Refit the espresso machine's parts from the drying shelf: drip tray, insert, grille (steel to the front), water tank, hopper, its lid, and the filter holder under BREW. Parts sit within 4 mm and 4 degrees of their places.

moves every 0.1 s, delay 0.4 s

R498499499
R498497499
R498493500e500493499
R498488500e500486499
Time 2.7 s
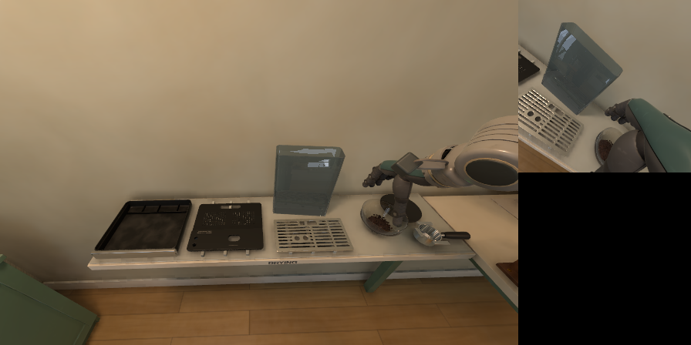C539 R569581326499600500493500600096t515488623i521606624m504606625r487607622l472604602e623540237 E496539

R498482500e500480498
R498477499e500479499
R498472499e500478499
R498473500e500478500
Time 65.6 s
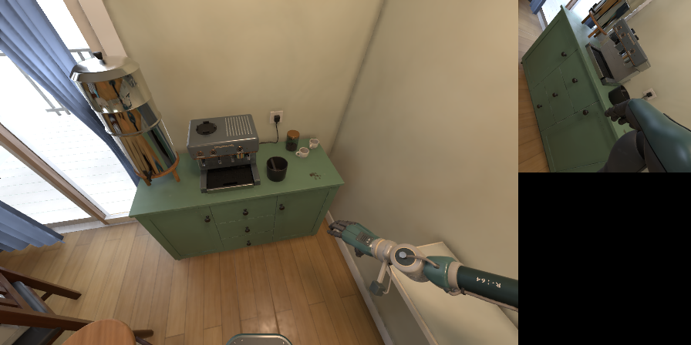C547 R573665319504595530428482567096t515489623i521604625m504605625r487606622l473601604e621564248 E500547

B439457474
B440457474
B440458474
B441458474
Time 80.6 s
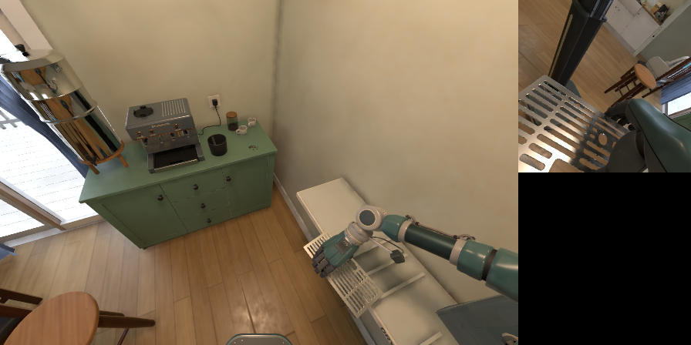C547 R560671303504600503414505449087t514498624i522599625m504600625r488600621l472595607e616580259 E500547

B559544525
B559544525
B558544525
B557543526
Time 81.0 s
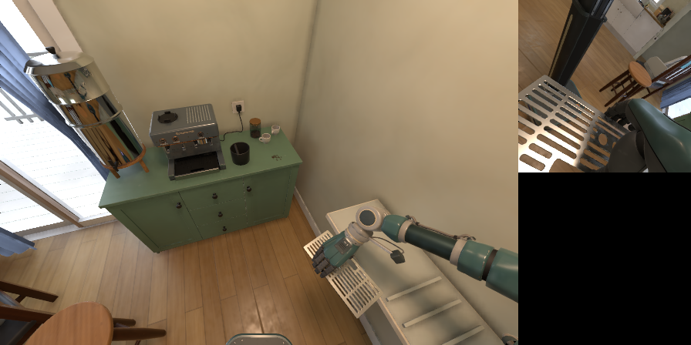C547 R561671303504600503414505449087t514498624i522599625m504600625r488600621l472595607e616580259 E500547

B556542525
Rt501531499m500491500r500494501 B555541524
B554540523
B552539523
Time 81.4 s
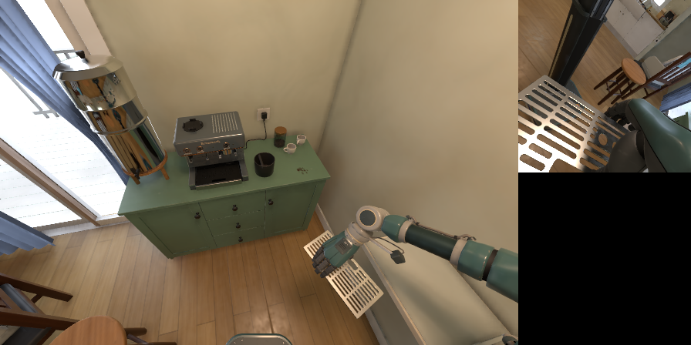C547 R561671303504600503414505449087t514498624i522599625m504600625r488600621l472595607e616580259 E500547

B549537522
B546535520
B544533519
B541531518
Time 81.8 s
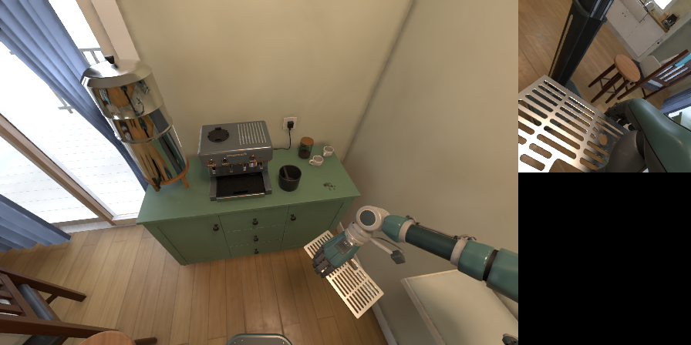C547 R561671303504600503414505449087t515498624i522599625m504600625r488600621l472595607e616580259 E500547

B538528517
B535525515
B532523513
B528520512
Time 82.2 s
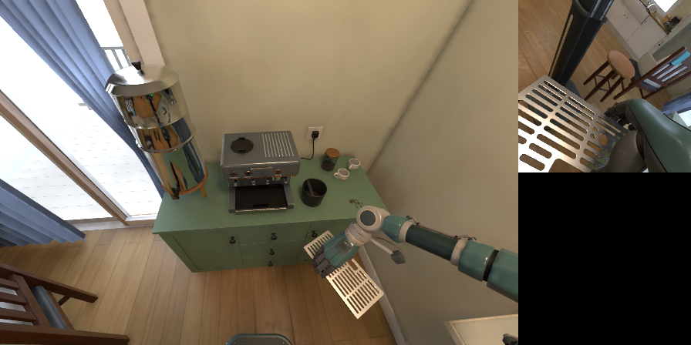C547 R561671303504600503414505449087t515498624i522599625m504600625r488600621l472595607e616580259 E500547

B524517510
B520514509
B515512507
B511509505
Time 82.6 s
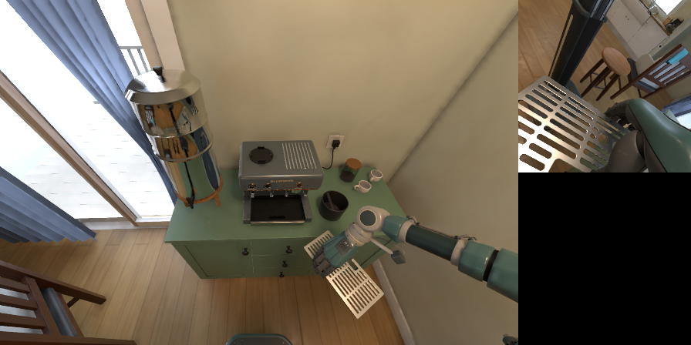C547 R561671303504600503414505449087t515498624i522599625m504600625r488600621l472595607e616580258 E500547

B507505503
Rt502532500i499483502
hold
hold
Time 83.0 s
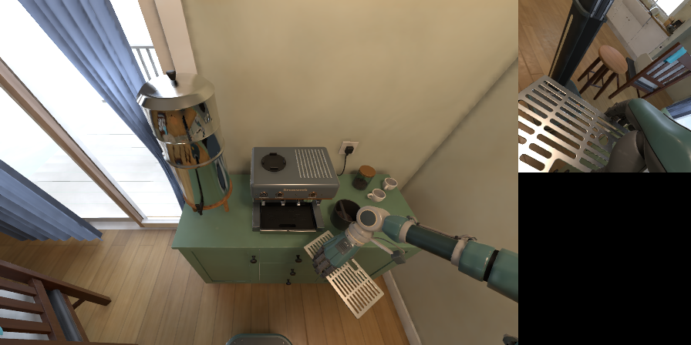C547 R561671303504600503414505449087t515498624i522599625m504600625r488600621l472595607e617580258 E500547

hold
hold
R494500505500511500500
R490501509500521501500
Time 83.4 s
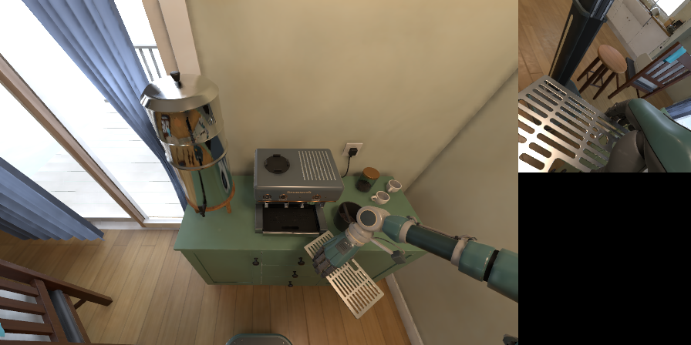C547 R561671303504600503414505449087t516498624i521599625m504600625r488600622l472595607e616580258 E500547

R489502511500526501500
R489502511500526501500
R488501511500526501500t499532499
R488501511500526501500
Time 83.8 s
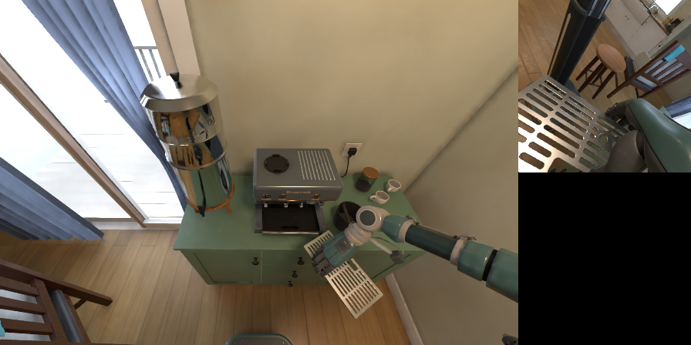C547 R560671304504600503411505454087t516498624i521599625m504599625r488600622l472595607e616580259 E500547

R489502512501525501500
R489502512500525501500
R488503513500526501500
R489505514500526500500
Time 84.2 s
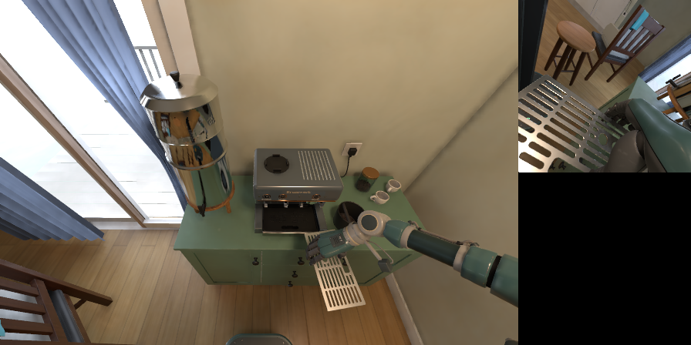C547 R555672309503600501401503490087t516498624i521599625m504599625r488600622l472595607e617581257 E500547

R490507515500526500500
R490508518500526501500
R490510520500526501500
R490512521500526501500
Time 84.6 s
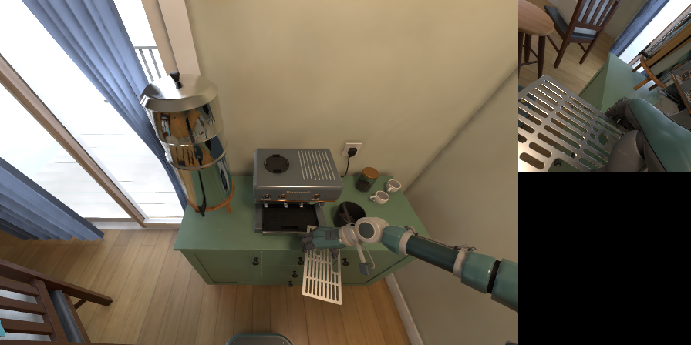C547 R551674315502600500404501528087t515498624i521599625m504600625r488600622l472595607e617581256 E500547

R491513523501527501500
R492515524501527500500
R492516525500526500500
R492516526500526501500
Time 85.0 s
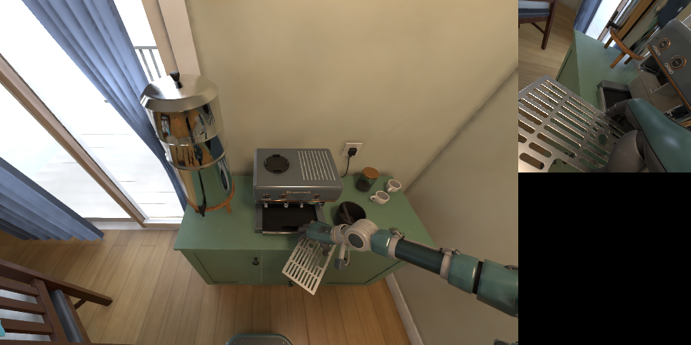C547 R547678323500600499421501562087t515498624i521599625m504600625r488600622l472595607e614586258 E500547

R492516526500527501500
R493516525500527501500
R493516525500526500500
R493515524500524500500
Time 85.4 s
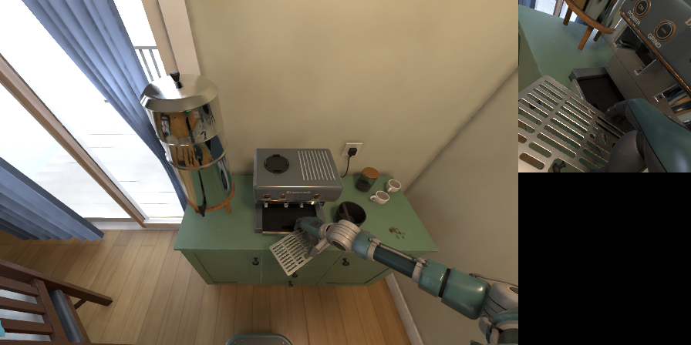C547 R543684333498600500450500587087t515498624i521599625m504600625r488600622l472595607e607600257 E500547

R495510515500516500500
hold
hold
hold
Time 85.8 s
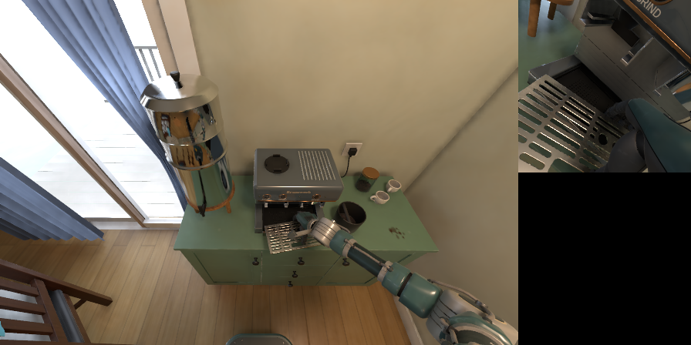C547 R540691344496600500486499599087t515498624i521599625m504600625r488600622l472595607e593615258 E500547

hold
Rt499531499r501494501
R498500503499500501500
R497503510497500502500
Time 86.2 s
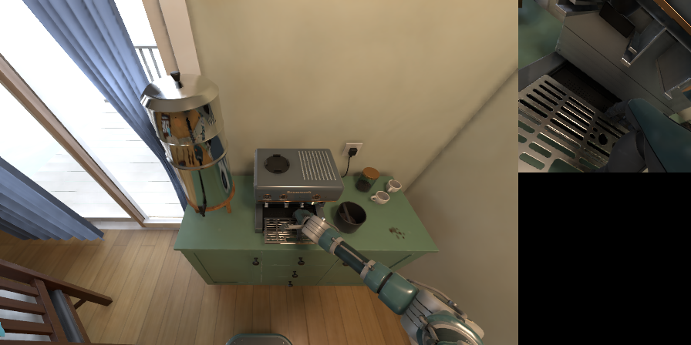C547 R539694348496600501500499600087t515498624i521599625m504600625r488600622l472595607e587620259 E500547

R496505514496500502500
R496506513496500502500
R497506509497500502500
R498506504
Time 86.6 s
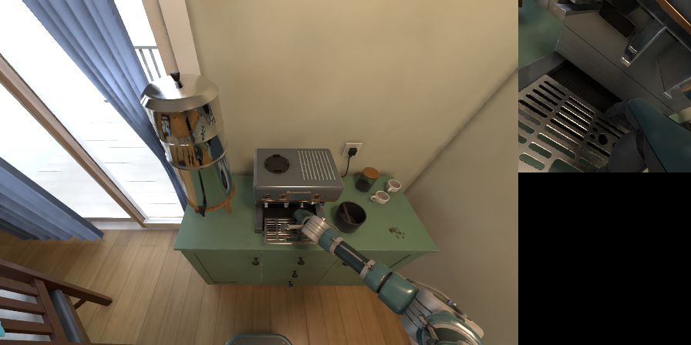C547 R539694349496600500500500600087t515498624i521599625m504600625r488600622l472595607e587620259 E500547

R500504501500501501500
R502501499
R504499499
R505499499
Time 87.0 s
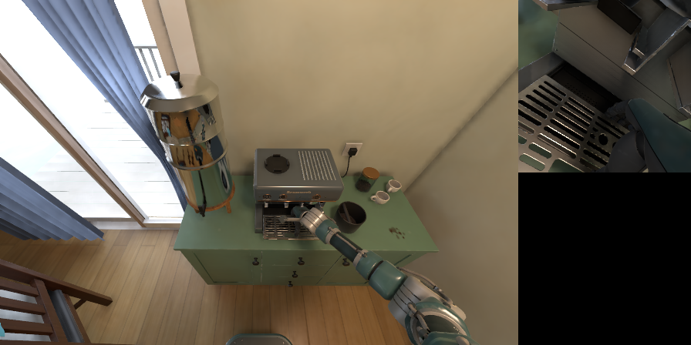C547 R538697354493600494500506600087t515498624i521599625m504600625r488600622l472595607e583619265 E500547

R503500499500500499500
R500500499501499496500
R498500499502499496500
R498500499501500498500
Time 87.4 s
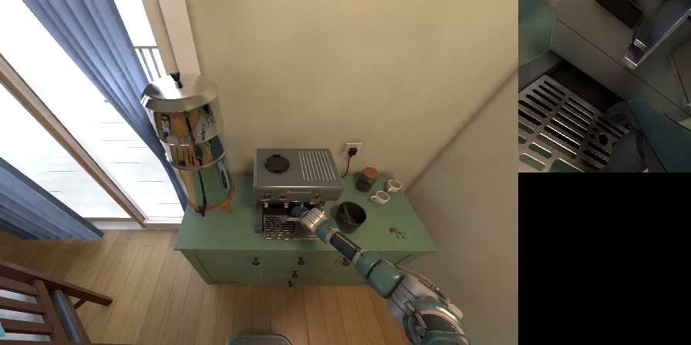C547 R539699354492599494501506600087t515498624i521599625m504600625r488600622l472595607e583619266 E500547

Rt500516501i499492501m500495500r500497501
Rt501500500i500499500m500499500r500500501
Rt500499500i500501500m500501500r500501500l500501500
Rt500499500i500502500m500502500r500502500l500502499
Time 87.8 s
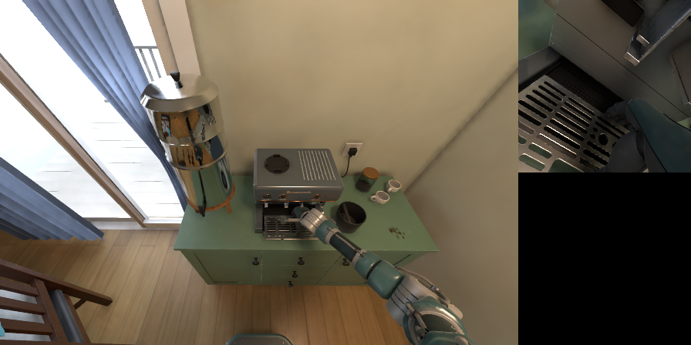C547 R540699354496600496500504600087t515498624i521599625m504600625r488600622l472595607e583620265 E500547

Rt499499500m500503500r500503499l500502499
Rt500498500i500502500m500503500r500503500l500503498
R499500499t500495499i500503499m500504500r500503500l499507497
Rt500496500i500501500m500502500r500501500
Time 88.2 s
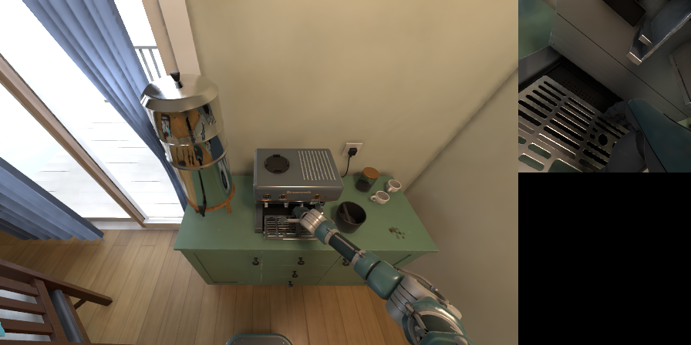C547 R540699355496600496501504600090t515495624i521600625m504600625r488600622l472596607e582620265 E500547

Rm500500501l499506497
Rm500499500
Rl500502499
hold
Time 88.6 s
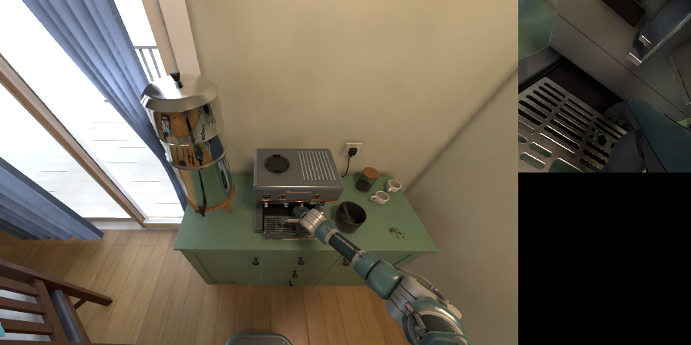C547 R539699355496600496501504600096t515493624i521603625m504604625r488604622l473597606e582620265 E500547

hold
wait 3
R500499498
hold
hold
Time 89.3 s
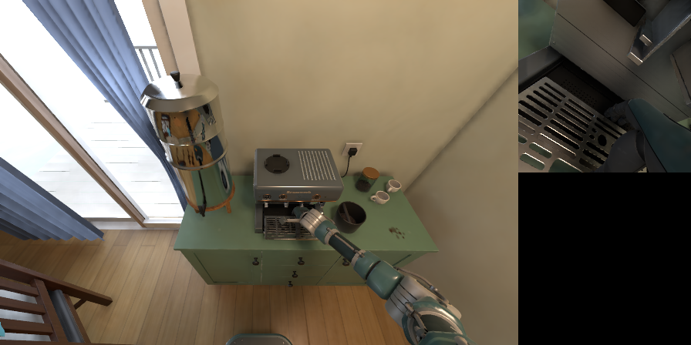C547 R539699355496600496501504600096t515490624i521603625m504604625r488604622l472603603e582620265 E500547

hold
R498496498504500498500e503500497
R496493498508500498500
R495491497510499498500
R495491498510499498500t500504500i500496500m500497500r500497500l500498501
R494494497509500498500t500506500i500494500m500494500r500495500l500496502
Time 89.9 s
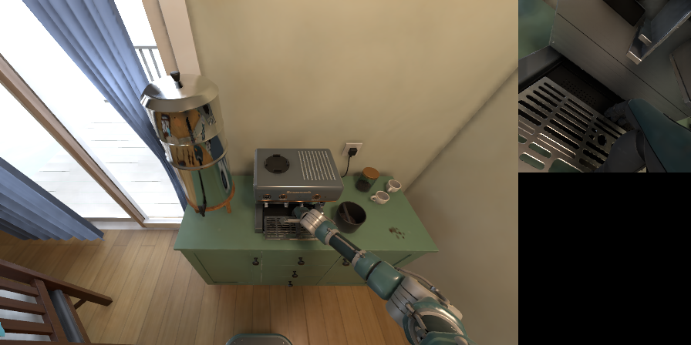C547 R540699354496600496501504600096t515490624i521603625m504604625r488604622l472603603e582620265 E500547

R493496497507500499500t500506500i500495500r500495500
R491497497506500499500t500505500i500495500m500494500r500495500l500499501
R491497498505500500500t500505501i500497500m500498500r500495500l500498501
R492498501504500500500t501514501i500493501m500496500l500497502
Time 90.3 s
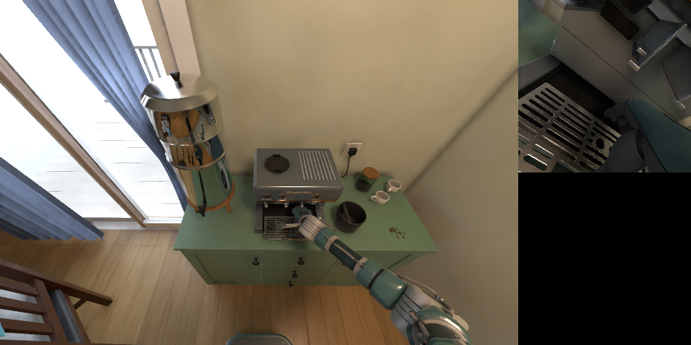C547 R538696354499600509500491600096t515491624i521602625m504603625r488603622l472602604e583621260 E500547

R495500506503500500500t500501500i500499500m500498500l500497501
R497500511i500501500
R498500514501500500500
R499501514
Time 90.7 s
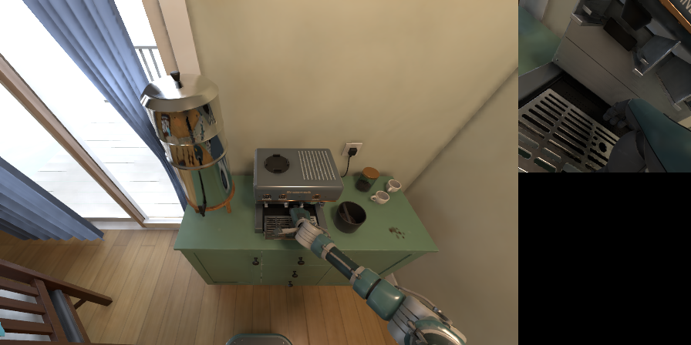C547 R535694354499598518500482598082t515498624i521595625m504596625r488597621l472599605e581624256 E500547

R500501513
R499501511
R499501509
R500502506t501501500
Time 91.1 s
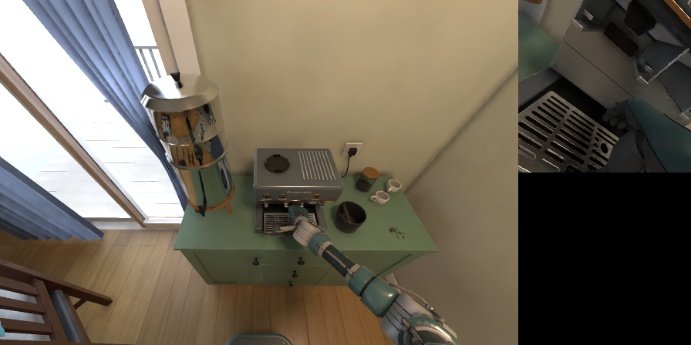C547 R534695358499598520500480598080t515499624i521594626m504594625r488595622l472595606e578625259 E500547

R500503504
R499502502t501501501
hold
R499499497
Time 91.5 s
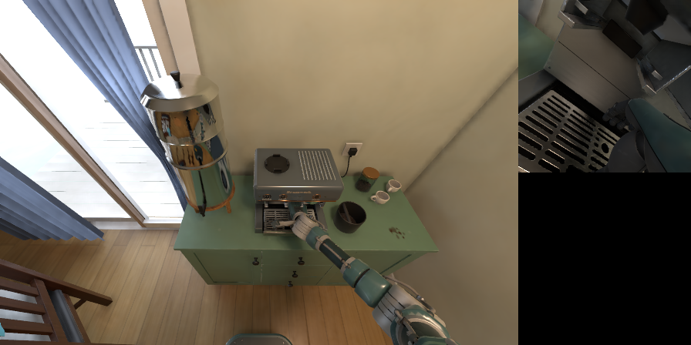C547 R534695363499598520500480598081t515498624i521594626m504594625r488595622l472596606e576625263 E500547

R499499495
R499500493t499500499
R499500493
R499500494
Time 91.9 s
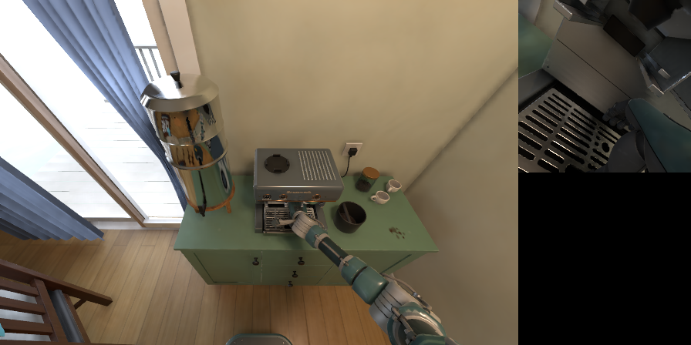C547 R534696365499598521500479598080t515499625i521594626m504594625r488595622l472596606e575625264 E500547

R499500494t500499500
hold
Rt500496500
R500500501
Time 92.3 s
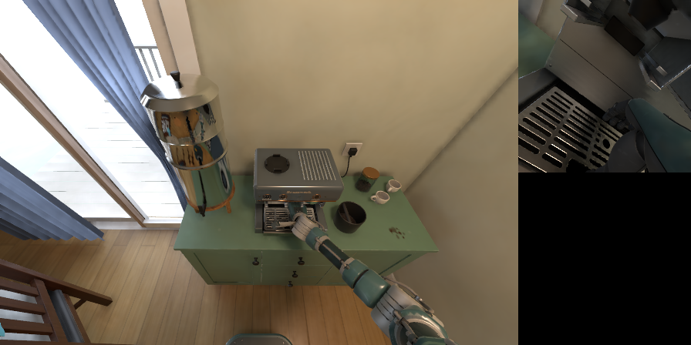C547 R534696362499598521500479598079t515500624i521594626m504594625r488595622l472596606e576625262 E500547

R500499503t500494499
R499499502
Rt500496499
Rt500497500
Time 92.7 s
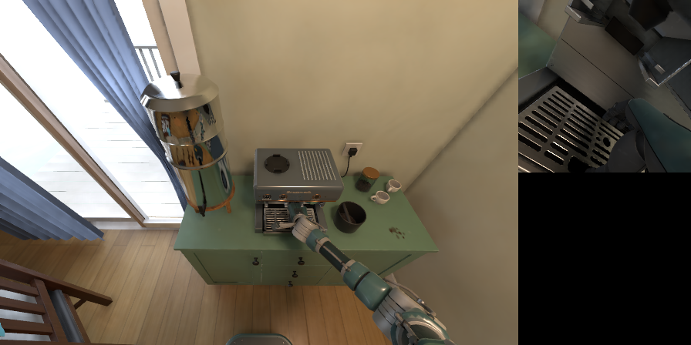C547 R534696361499598521500479598076t515503625i521594626m504594625r488595622l472596606e576626261 E500547

hold
R499499499
R499493499t500498500
R499487496e509495500
R499485481t500500499e516495489
R499486464t500502500
